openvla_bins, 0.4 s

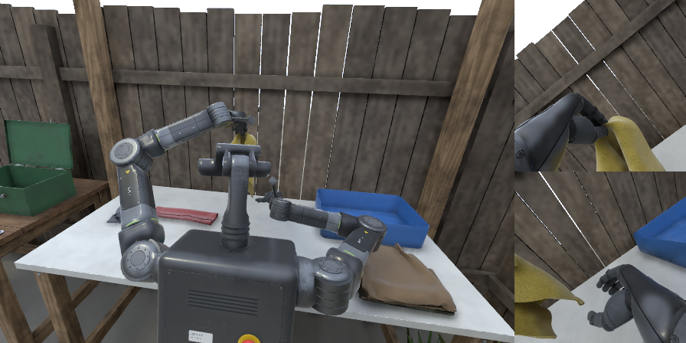R 26 117 1050, -66 10 74, 72 -22 66, 46, tips 15 16 125, 21 77 125, 4 77 125, -13 78 122, -28 80 109. L -59 -162 986, 14 54 83, -24 83 -50, 0, tips 15 -39 126, 22 -55 127, 4 -54 127, -12 -43 120, -27 -49 109. Base. Camera 641, 4 -94 -35

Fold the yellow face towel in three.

110 125 144 128 128 128 123 128 128 128 128 128 128 128 128 128 128 128 128 128 128 128 128 128 128 128 128 128 0 128 128 128 128 128 128 128 128 128 128 128 128 128 128 128 128 128 128
